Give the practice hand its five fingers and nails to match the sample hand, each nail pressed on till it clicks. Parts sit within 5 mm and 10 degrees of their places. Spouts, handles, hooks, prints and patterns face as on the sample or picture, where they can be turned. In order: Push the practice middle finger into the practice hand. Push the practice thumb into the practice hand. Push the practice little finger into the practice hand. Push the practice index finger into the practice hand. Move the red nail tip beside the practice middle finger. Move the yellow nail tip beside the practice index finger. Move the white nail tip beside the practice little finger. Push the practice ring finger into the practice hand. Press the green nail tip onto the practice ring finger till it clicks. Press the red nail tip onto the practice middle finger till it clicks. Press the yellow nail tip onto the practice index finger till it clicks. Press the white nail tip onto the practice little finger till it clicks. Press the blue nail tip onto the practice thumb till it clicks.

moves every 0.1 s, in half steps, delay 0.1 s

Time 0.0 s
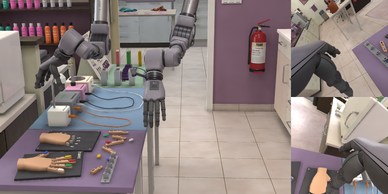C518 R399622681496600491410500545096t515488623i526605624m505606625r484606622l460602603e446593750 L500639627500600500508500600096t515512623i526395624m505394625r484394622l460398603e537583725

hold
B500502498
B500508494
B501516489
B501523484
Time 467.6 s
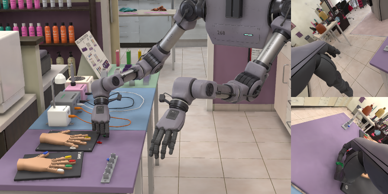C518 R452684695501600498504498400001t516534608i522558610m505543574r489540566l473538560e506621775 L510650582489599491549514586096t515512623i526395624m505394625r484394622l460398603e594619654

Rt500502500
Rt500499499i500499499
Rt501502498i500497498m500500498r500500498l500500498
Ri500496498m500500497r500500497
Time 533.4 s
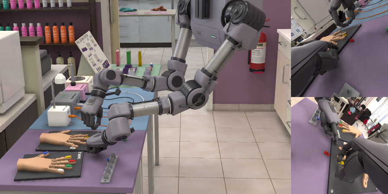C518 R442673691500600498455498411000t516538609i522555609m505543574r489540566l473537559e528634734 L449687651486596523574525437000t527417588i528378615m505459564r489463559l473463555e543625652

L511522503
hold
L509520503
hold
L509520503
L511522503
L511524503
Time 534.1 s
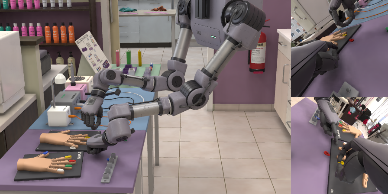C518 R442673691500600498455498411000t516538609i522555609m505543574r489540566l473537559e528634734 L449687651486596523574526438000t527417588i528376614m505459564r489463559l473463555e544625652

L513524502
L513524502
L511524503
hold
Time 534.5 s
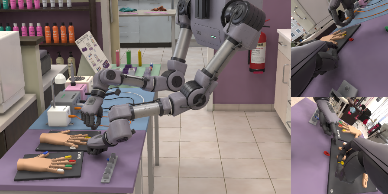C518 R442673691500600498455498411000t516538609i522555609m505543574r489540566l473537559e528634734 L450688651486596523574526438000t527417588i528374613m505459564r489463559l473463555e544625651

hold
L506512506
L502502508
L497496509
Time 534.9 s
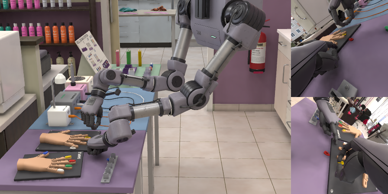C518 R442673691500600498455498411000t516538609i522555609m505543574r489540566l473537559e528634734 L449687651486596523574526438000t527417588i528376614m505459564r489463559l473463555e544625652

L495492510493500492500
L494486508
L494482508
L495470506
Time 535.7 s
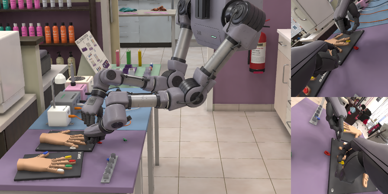C518 R442673691500600498455498411000t516538609i522555609m505543574r489540566l473537559e528634734 L448674652490598519575520437000t527417588i526390621m505459564r489463559l473463555e543625656

L519458441496486495500
L523468426494482494500
L525476421495482491500
L525478421495482491500
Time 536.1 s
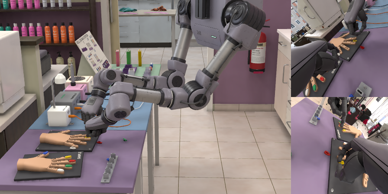C518 R442673691500600498455498411000t516538609i522555609m505543574r489540566l473537559e528634734 L452665639492599515583515446000t527417588i526390621m505459564r489463559l473463555e546627650

L522478424496482493500
L517484442496486493500
L513490460496490495500
L507496481
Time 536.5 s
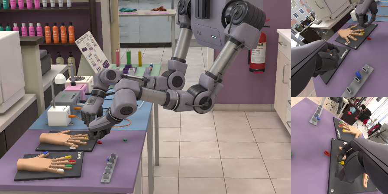C518 R442673691500600498455498411000t516538609i522555609m505543574r489540566l473537559e528634734 L457661624496599511589509455000t527417588i526390621m505459564r489463559l473463555e548627643

L503500495
L500500500
hold
R499500503500502500500t500498500i500502500
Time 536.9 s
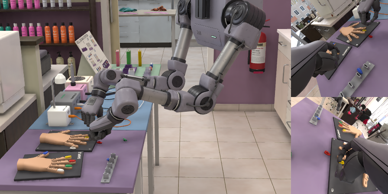C518 R442673691500600498455498411000t516538609i522555609m505543574r489540566l473537559e528634734 L457661622496599511590508456000t527417588i526390621m505459564r489463559l473463555e548627643

R497496516500512500500t500495500i501505500
R494492535500526500500t500492500i501508500
R492494555500542500500t500492500i501508500
R491498570500552500500
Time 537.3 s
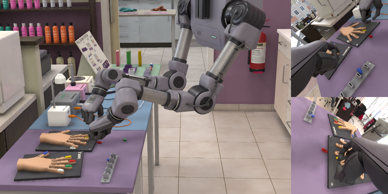C518 R441672699499600498438498421007t516531609i522563609m505543574r489540566l473537559e531635738 L457661622496599511590508456000t527417588i526390621m505459564r489463559l473463555e548627643

R492500559500546500500i500502500
R493500544502534499500
R496500520502516499500
hold
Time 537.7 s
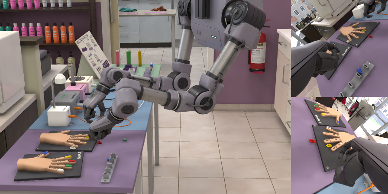C518 R439672708499600498420499440011t516528609i522565609m505543574r489540566l473537559e535637742 L457661622496599511590508456000t527417588i526390621m505459564r489463559l473463555e548627643

R500500500
R500500500500500500500
hold
B499501501
B493506507
B483514519
R507504496500500500500 B471524533
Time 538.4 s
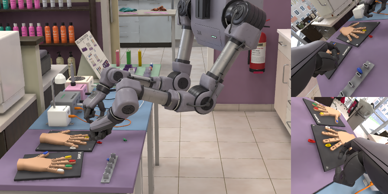C518 R441671706499600499421498439011t515528609i522565609m505543574r489540566l473537559e538637739 L460660620496599511590508458000t527417588i526390621m505459564r489463559l473463555e554627641

B462531542
R508502498 B457534546
B457533546
B463528539
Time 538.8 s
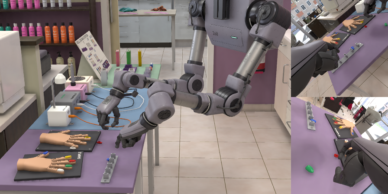C518 R465672682500600498430499429011t516528609i522565609m505543574r489540566l473537559e557637727 L495661599495599510595508470000t527417588i526390621m505459564r489463559l473463555e586627632

B472522530
B485513517
hold
hold
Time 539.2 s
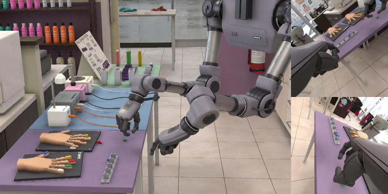C518 R481672669500600499435499424011t516528609i522565609m505543574r489540566l473537559e566637723 L517661589494599510597508477000t527417588i526390621m505459564r489463559l473463555e601627629

hold
hold
hold
hold
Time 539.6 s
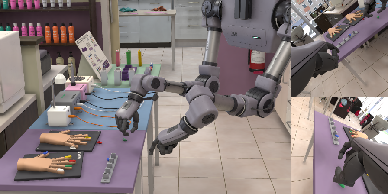C518 R479672670500600498435498424011t516528609i522565609m505543574r489540566l473537559e566637723 L515661590494599510597508477000t527417588i526390621m505459564r489463559l473463555e600627629

hold
hold
hold
R495500512500510500500
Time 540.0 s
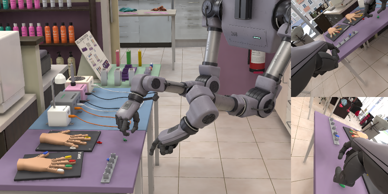C518 R479672670500600498435498424011t516528609i522565609m505543574r489540566l473537559e566637723 L515661589494599510597508477000t527417588i526390621m505459564r489463559l473463555e600627629

R490500526500522500500
R482500543500536500500
R477502553500544500500
R475512554502546499500
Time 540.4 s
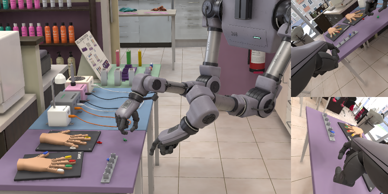C518 R477672677499600498421499438011t516528609i522565609m505543574r489540566l473537559e567638727 L516661589494599510597508477000t527417588i526390621m505459564r489463559l473463555e600627629

R479522547502540499500
R488528529501526502500
R495528512501510502500
R499518503
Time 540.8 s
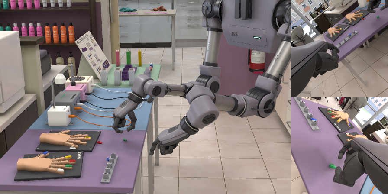C518 R473677685499600499409499460011t516528609i522565609m505543574r489540566l473537559e568639730 L515661590494599510597508477000t527417588i526390621m505459564r489463559l473463555e600627629

R500506500
hold
hold
R494500494494502508500
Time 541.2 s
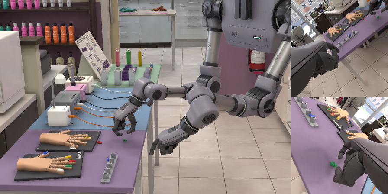C518 R473678685499600499408499460011t516528609i522565609m505543574r489540566l473537559e568639730 L515661589494599510597508477000t527417588i526390621m505459564r489463559l473463555e600627629

R486500488486502517500
R481502485482504523500
R481504485483504524500
R486508490487502519500
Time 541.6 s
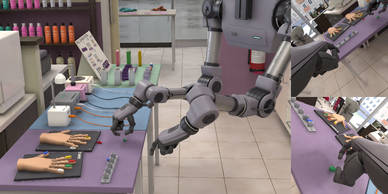C518 R469678682486598490409483463011t516528609i522565609m505543574r489540566l473537559e571640732 L515661590494599510597508477000t527417588i526390621m505459564r489463559l473463555e600627629

R494512494493500511500
R495516497
R495514497498500501500
R495508497
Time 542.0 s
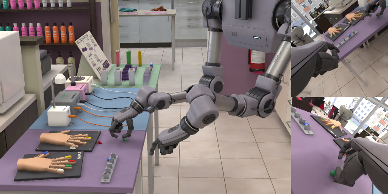C518 R467681681479597485410475464010t516529608i522565609m505543574r489540566l473537559e571640732 L515661590494599510597508477000t527417588i526390621m505459564r489463559l473463555e600627629

R494504495
R494502495
R495502497
hold
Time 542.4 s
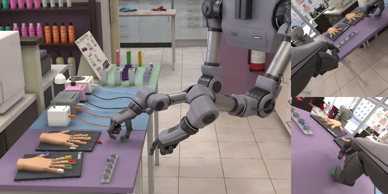C518 R466681680479597485410475464010t516529608i522565609m505543574r489540566l473537559e570639732 L515661589494599510597508477000t527417588i526390621m505459564r489463559l473463555e600627629

hold
Rt499498501
hold
hold
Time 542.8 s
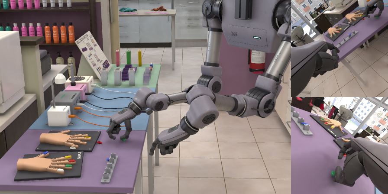C518 R466681680479597485410475464010t516529608i522565609m505543574r489540566l473537559e570639732 L515661589494599510597508477000t527417588i526390621m505459564r489463559l473463555e600627629

R502500499
R502498499
R503494501501500497500
R506490505505500494500
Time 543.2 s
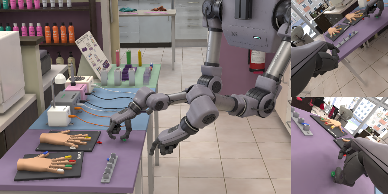C518 R466681680480597485410476464011t515527609i522565609m505543574r489540566l473537559e570639732 L515661590494599510597508477000t527417588i526390621m505459564r489463559l473463555e600627629

R511490509511500488500t500501499
R519490513515500481500
R519492513516500478500
R516492512514500479500
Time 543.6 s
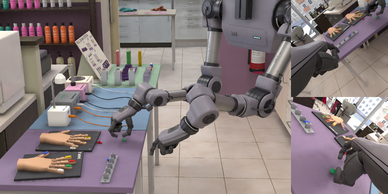C518 R469679682490599493408488463011t515528608i522565609m505543574r489540566l473537559e568639730 L515661589494599510597508477000t527417588i526390621m505459564r489463559l473463555e600627629

R511494507510500486500
R505498503505500494500
R503500501
hold
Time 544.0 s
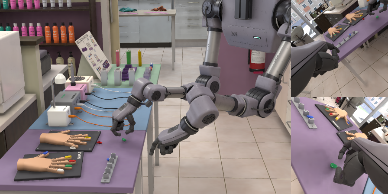C518 R472678684499600499407499462011t515528608i522565609m505543574r489540566l473537559e567639729 L515661589494599510597508477000t527417588i526390621m505459564r489463559l473463555e600627629

hold
R499510498502498499500t500501500i500499500
R501522496502496499500t501502499i500498499
R501526496t500501500i500499500
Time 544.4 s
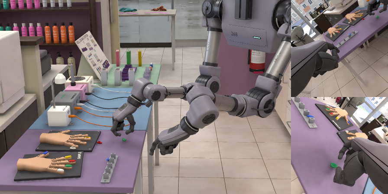C518 R472680684499600500408499461010t515528608i522564609m505543574r489540566l473537559e567639728 L515661590494599510597508477000t527417588i526390621m505459564r489463559l473463555e600627629

R501522497
R500512500
hold
hold
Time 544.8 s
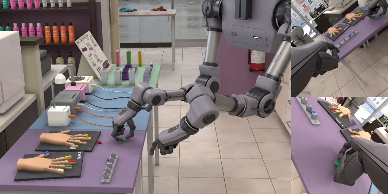C518 R472683683499600500408499461009t515529608i522564609m505543574r489540566l473537559e567639729 L515661590494599510597508477000t527417588i526390621m505459564r489463559l473463555e600627629

hold
R501500497498498501500
hold
R500500500500500500500
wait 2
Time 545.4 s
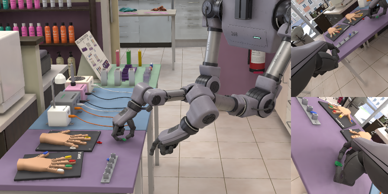C518 R472683683499600499408499460009t515529608i522563609m505543574r489540566l473537559e567639729 L515661589494599510597508477000t527417588i526390621m505459564r489463559l473463555e600627629

Rt500501500i500499500
Rt500504500i499495500
hold
Rt500504500i499495500
Ri499496500
Rt500502500
